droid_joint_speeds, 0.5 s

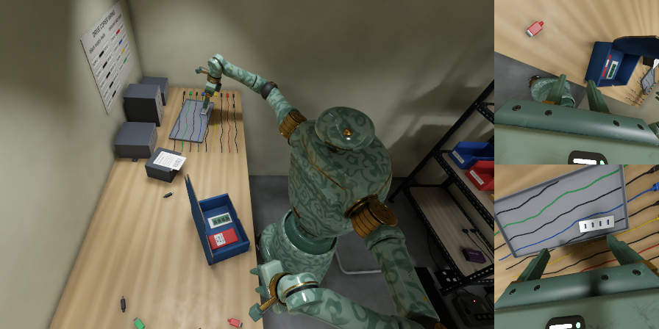R joints 129 104 -89 89 -144 126 -32, 353 -682 964, 19 -12 -97, -51 -86 0, 108. L joints 121 69 -92 111 -89 87 19, 503 246 989, 14 -50 -86, 0 -87 50, 40. Torso joints 198. Base. Camera 696 425 1714, -34 -60 -73, -91 40 10

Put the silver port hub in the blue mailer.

[0.05, -0.02, -0.12, -0.39, 0.07, -0.24, -0.13, 0.02, 0.01, 0.00, 0.00, 0.00, 0.00, 0.01, 0.00, 0.63, -0.003, 0.000, 0.000, 0.000]
